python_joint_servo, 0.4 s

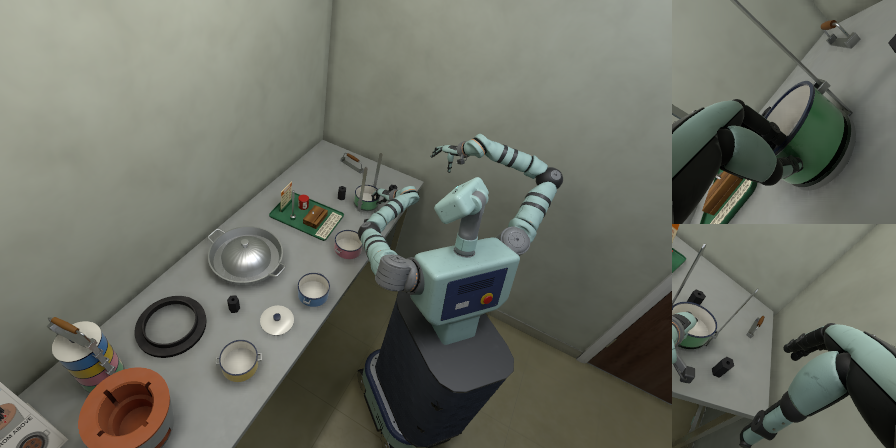R joints 127 83 -85 109 -109 70 -159, 567 -190 326, 16 6 -98, 93 34 18, 81, tips 13 -10 103, 18 89 104, 3 90 105. L joints 82 11 -55 66 47 -125 132, 669 20 56, 27 20 -94, -78 -52 -34, 0, tips 13 -32 104, 18 -43 106, 4 -45 105. Torso joints 151. Base. Camera -560 752 1312, 64 -28 -71, -32 -94 8
right.servo_j([2.215, 1.455, -1.481, 1.904, -1.895, 1.216, -2.781])
right.gripper.move(0.081)
right.move_thumb(0.013, -0.010, 0.103)
right.move_index(0.018, 0.089, 0.104)
right.move_middle(0.003, 0.090, 0.105)
left.servo_j([1.434, 0.195, -0.956, 1.149, 0.820, -2.186, 2.298])
left.gripper.move(0.000)
left.move_thumb(0.013, -0.032, 0.104)
left.move_index(0.018, -0.043, 0.106)
left.move_middle(0.004, -0.045, 0.105)
torso.move(0.151)
base.move(0.000, 0.000, 0.000)

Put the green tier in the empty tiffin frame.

right.servo_j([2.214, 1.454, -1.481, 1.903, -1.895, 1.215, -2.781])
left.servo_j([1.422, 0.194, -0.976, 1.137, 0.798, -2.147, 2.290])
left.gripper.move(0.001)
left.move_thumb(0.013, -0.031, 0.104)
left.move_index(0.018, -0.044, 0.105)
left.move_middle(0.004, -0.047, 0.105)
